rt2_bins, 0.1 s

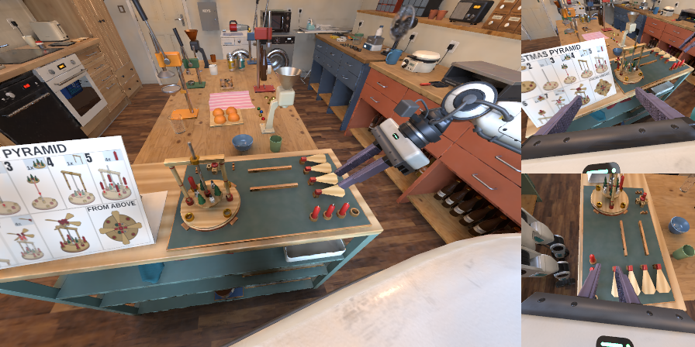R 364 -350 144, 24 51 -83, 91 -42 1, 35. L 306 345 261, 65 -51 -56, -54 -83 12, 128. Base. Head -21 47. Camera 145 -28 498, 64 -24 -73, -35 -94 0

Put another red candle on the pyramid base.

0 114 118 121 129 128 123 186 128 128 128 128 128 128 0 128 128 128 128 128
